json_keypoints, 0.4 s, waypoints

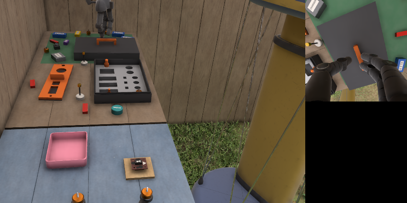R 456 -739 913, -1 0 -100, -71 -70 0, 23, tips 0 -24 177, 15 22 178, -15 22 178. Base. Camera 1038 614 1412, -48 -71 -52, -85 52 7
{"arm": {"points": [457.0, -739.7, 1033.3, 471.6, -724.1, 913.3, 440.8, -754.4, 913.4], "thumb": [0.0, -23.7, 176.6], "index": [15.2, 22.3, 177.8], "middle": [-15.2, 21.7, 178.3]}, "base": [0.0, 0.0, 0.000]}

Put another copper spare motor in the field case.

{"arm": {"points": [439.8, -884.7, 1032.5, 458.8, -875.8, 912.4, 419.6, -894.2, 912.6], "thumb": [0.0, -24.0, 176.8], "index": [15.2, 23.0, 178.7], "middle": [-15.2, 21.6, 178.2]}}
